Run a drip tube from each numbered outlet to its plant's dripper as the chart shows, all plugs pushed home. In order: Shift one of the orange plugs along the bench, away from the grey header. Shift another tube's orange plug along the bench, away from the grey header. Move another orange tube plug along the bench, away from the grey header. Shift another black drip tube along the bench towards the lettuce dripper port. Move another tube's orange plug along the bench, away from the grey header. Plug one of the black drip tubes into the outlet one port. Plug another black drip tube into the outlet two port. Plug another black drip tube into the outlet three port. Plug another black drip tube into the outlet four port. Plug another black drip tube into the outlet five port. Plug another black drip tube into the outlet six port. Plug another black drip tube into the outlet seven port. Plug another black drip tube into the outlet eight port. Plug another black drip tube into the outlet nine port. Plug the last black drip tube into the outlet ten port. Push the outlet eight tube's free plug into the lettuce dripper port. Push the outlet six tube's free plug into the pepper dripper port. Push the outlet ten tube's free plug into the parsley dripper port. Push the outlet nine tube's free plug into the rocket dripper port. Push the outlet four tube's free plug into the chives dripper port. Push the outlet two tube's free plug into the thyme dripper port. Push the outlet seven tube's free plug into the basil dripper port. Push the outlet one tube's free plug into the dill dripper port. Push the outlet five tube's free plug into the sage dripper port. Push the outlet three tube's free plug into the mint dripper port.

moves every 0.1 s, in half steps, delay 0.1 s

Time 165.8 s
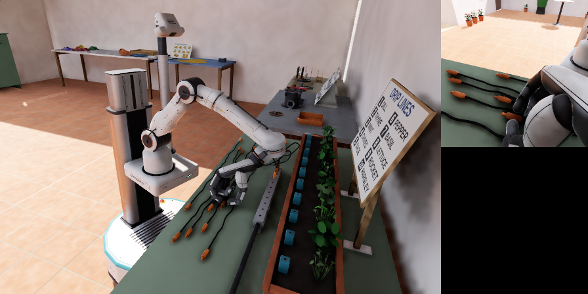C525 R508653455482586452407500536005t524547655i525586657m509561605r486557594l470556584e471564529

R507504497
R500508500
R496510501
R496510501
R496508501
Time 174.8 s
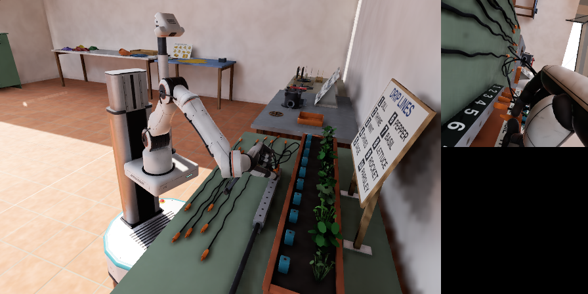C525 R560633484588545516485493599000t525550655i526576657m509564588r485561579l469559572e454562517

R498522502
R498512502
hold
R498498502
hold
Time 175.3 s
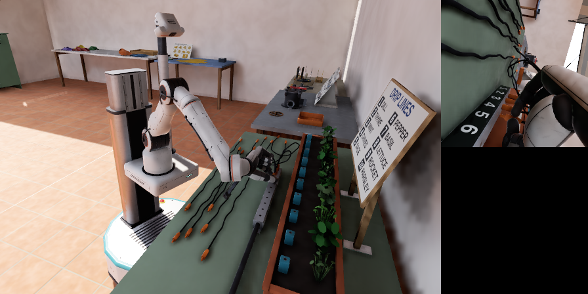C525 R559637484588545515485495599000t525550655i526575657m509564588r485561579l469559572e455562516

hold
hold
Rt501506497i501496498m500500501
hold
hold
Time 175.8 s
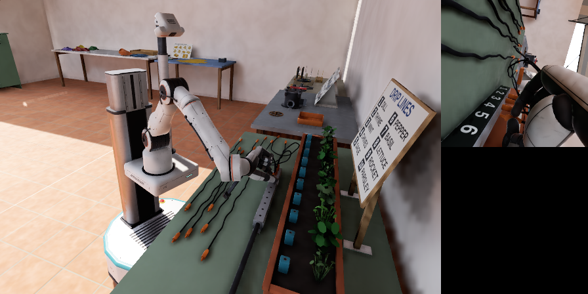C525 R559637484588545515485494599000t525550655i527576657m509564589r485561579l469559572e455562516

hold
hold
hold
hold
hold
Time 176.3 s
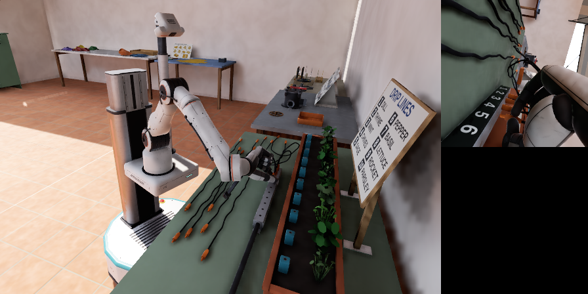C525 R559637484588545515485494599000t525550655i527576657m509564589r485561579l469559572e455562516

hold
R500502502498500500500
R500506502
R500506502
R500506500
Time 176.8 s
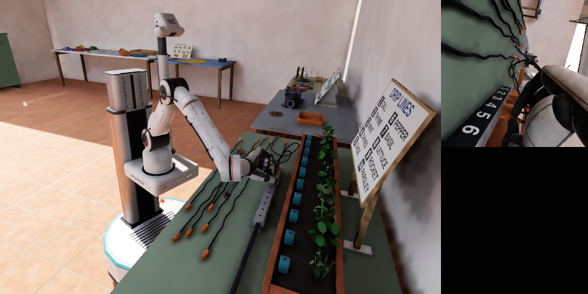C525 R560638484588545515485495599000t525550655i527576657m509564589r485561579l469559572e455562516

R498506500
R498506500
Rt501507497i501494497
Rt501508496i501493496
Rt501509496i501492496
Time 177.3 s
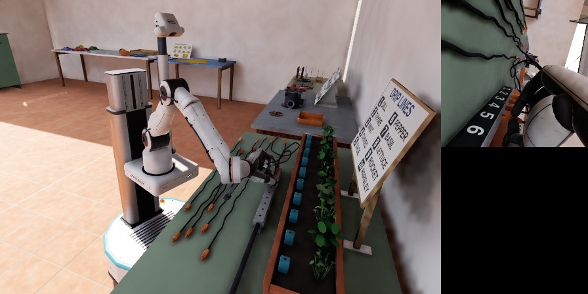C525 R560640484588545515485495599000t525550655i526576657m509564589r485561579l469559572e455563516

Rt502510496i502491495
Rt502513494i502488493
R497504504500508500500t503515493i503486492
R497510504500512500500t503516493i503485492
R498512502500496500500
R499514496500478500500i500485491
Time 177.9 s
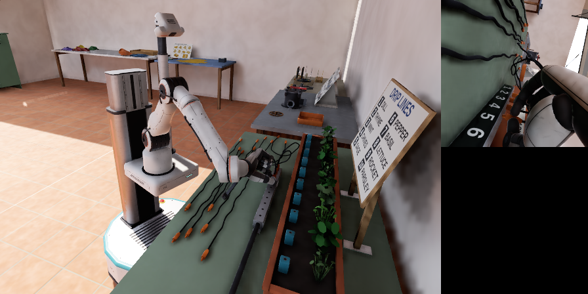C525 R560640484588545511490496599000t524551655i530576658m509564589r485561579l469559572e455562516

R497516493500472500500
R497516493500476500500i498484489
R499516496500498502500t504515493i494486491
R502516500500520500500
R503508505498530500500
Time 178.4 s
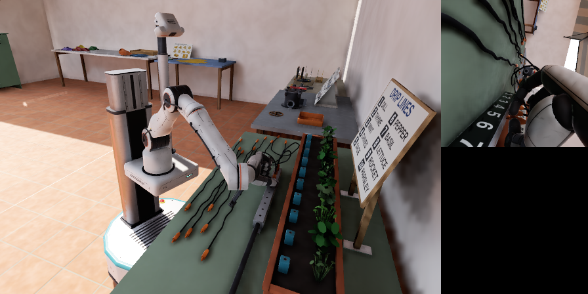C525 R559642484585546525475495597000t522551655i530577658m509564589r485561579l469559572e459568511

R503512505498526500500
R502516500498504500500
R500516498498484500500
R498512498
R498508500498500500500
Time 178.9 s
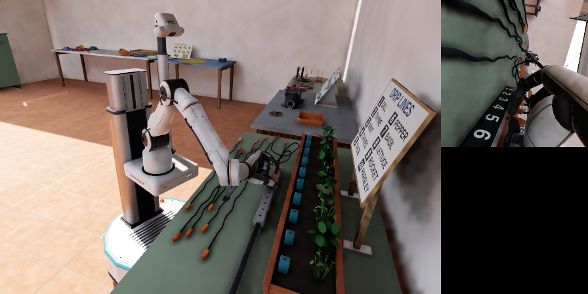C525 R560642484588545517484494599000t523551655i533576657m509564589r485561579l469559572e456564514

hold
hold
R500506500
R500504500
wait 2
R500502500t502508496i497491494
R500500500t499500500i500499500
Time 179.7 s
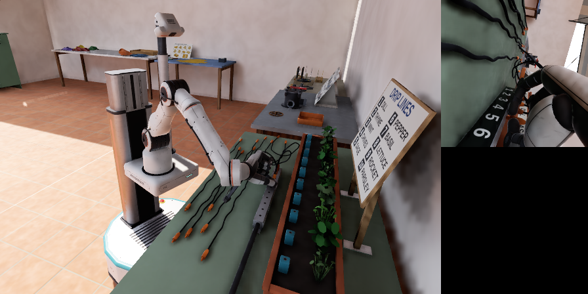C525 R560642484588545516485494599000t523551655i533576658m509564589r485561579l469559572e456564515

R502490500496500499500t500499500i500501500
R502480500494500499500t500498500i501502500
R504474501494500499500t500497500i501503500
R502474498494500499500t501497500i501503500m500500501r500500501l500500501
R502478498496500499500t501496500i498508500m500499507r501496504l500499502
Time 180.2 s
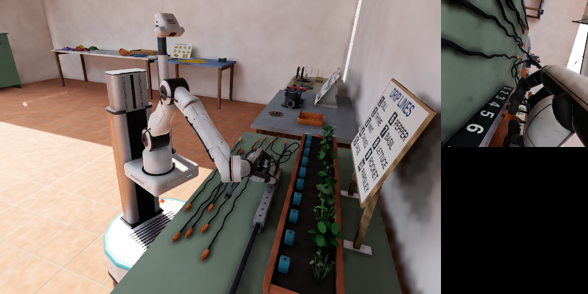C525 R560639484588546514485498599001t523549655i533578658m509564589r485561579l469559572e455562517

R502480500496500499500t501498499i495507499m500499508r500497509l501497508
R500486500t501501499i494504499m500500508r500498507l501498505
Rm499500508l502497505
Ri497500500m499499507r500500503l501498504
Ri498500500m500499506r500500503
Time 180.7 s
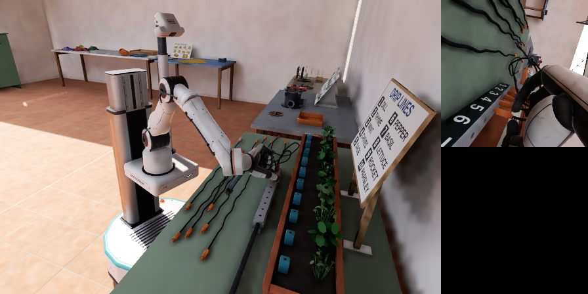C525 R561635483588546513485501599006t524547654i527585657m509563599r486557588l469556579e454561518

Rt500503501i499497500m500499503r500500505l500501505
Rt500505501i500495500r500500504
Ri500495500
Rt500504500i500495500
Rt500504500i501494500
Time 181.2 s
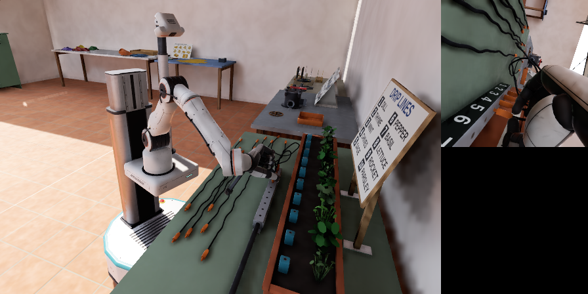C525 R561635483588546513485500599000t525552655i526581657m509562605r486557594l470556585e454561518

Rt500504499
Rt500504499i501495499
Rt500502498i500496498
Rt500505497i500494497m500500498r500500498l501500497
Rm500500496r500500496l501500496
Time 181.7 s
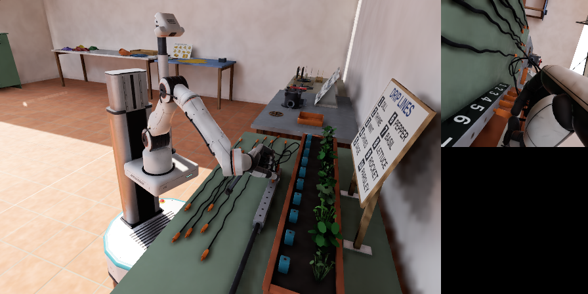C525 R561635483588546513485500599000t525555655i527577658m509562605r486557594l470556585e454561518

Rt500506497i501493497m500500495r500500496
Rm500500495r500500496l500500496
Rt501507496i502493496m500500496r500501496l500501497
Rt501508496i502492496m500500496l500501497
R497504504500508500500t501509496i502492495m500501497r500501497l500501498
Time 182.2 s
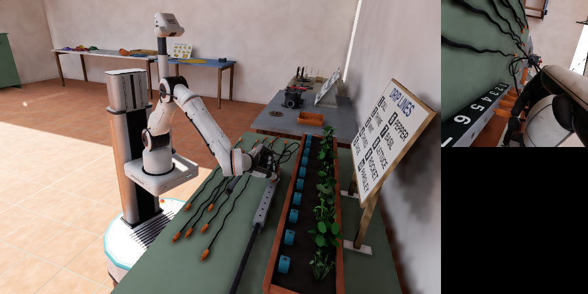C525 R561635483588546513485500599000t525554655i526576657m509562599r486557588l470556579e454561518

R495510503500512500500i501491495m500501496r500501497l500501497
R494514501500498500500t501510495m500501496r500501497
R496516497500478500500t502511495i502490494r499501497l500501497
R497516495500470502500t502511494r499502498
R497516495500476502500t502512494i502489493
